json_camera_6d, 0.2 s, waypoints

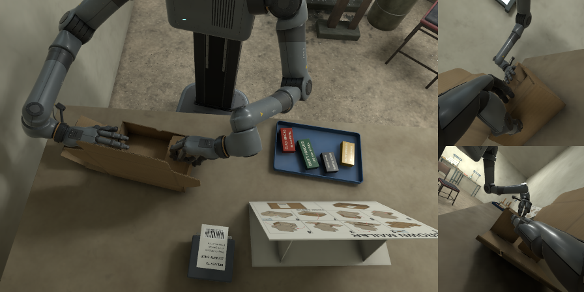R -377 2 996, 43 43 79, 88 -1 -48, 29, tips 58 103 74, 33 143 95, 6 153 101, -22 143 96. L -103 39 911, -47 54 70, 87 41 26, 49, tips 17 -15 124, 27 -81 125, 6 -79 125, -13 -40 66. Base. Camera 921, 5 -43 -90
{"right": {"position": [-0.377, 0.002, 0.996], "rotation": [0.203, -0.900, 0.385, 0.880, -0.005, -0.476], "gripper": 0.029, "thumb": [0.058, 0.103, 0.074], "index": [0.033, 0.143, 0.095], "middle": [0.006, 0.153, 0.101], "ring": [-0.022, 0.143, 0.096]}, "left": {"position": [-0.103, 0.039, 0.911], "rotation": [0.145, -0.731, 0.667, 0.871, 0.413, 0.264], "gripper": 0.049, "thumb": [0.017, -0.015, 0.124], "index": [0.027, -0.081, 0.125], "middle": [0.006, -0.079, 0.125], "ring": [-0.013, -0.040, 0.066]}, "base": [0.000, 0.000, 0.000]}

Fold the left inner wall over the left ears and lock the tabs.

{"right": {"position": [-0.378, 0.003, 1.007], "rotation": [0.191, -0.901, 0.389, 0.895, -0.003, -0.447], "gripper": 0.014, "thumb": [0.058, 0.103, 0.074], "index": [0.032, 0.135, 0.105], "middle": [0.006, 0.153, 0.101], "ring": [-0.022, 0.141, 0.098]}, "left": {"position": [-0.106, 0.040, 0.917], "rotation": [0.148, -0.718, 0.680, 0.925, 0.344, 0.161], "gripper": 0.034, "thumb": [0.017, -0.022, 0.123], "index": [0.027, -0.078, 0.124], "middle": [0.006, -0.076, 0.124], "ring": [-0.013, -0.040, 0.064]}, "base": [0.000, 0.000, -0.001]}
